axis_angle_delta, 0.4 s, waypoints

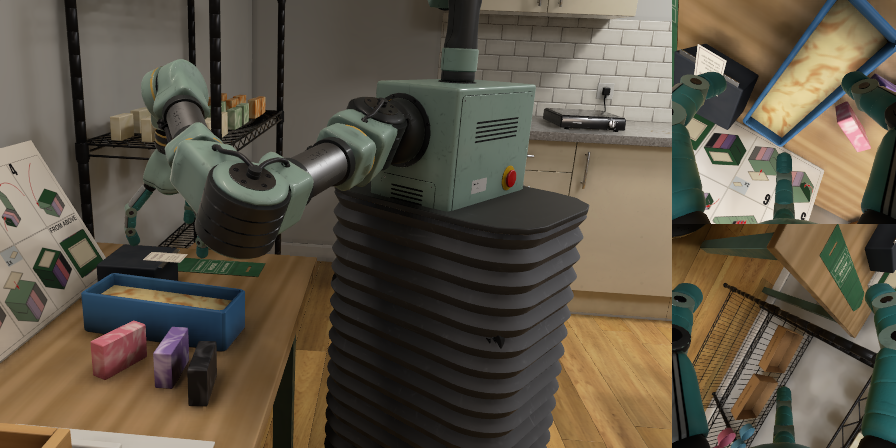R 370 -75 939, 9 62 -78, 64 57 52, 142, tips 0 -82 147, 71 41 147, -71 41 147. L 230 470 946, 20 -9 -98, -97 -12 -19, 110, tips 0 63 147, 54 -32 147, -55 -31 147. Base. Camera -595 983 1258, 65 -70 -29, -73 -69 4

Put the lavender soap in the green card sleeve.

right position: -2.3 1.6 -1.8; rotation: -0.89 -0.14 0.43 38.9; thumb: 0.0 0.0 0.0; index: 0.0 0.0 0.0; middle: 0.0 0.0 0.0
left position: -13.7 7.5 -4.4; rotation: 0.04 0.36 0.93 33.7; thumb: 0.0 0.0 0.0; index: 0.0 0.0 0.0; middle: 0.1 0.0 0.0
base: 0.0 0.0 0.0
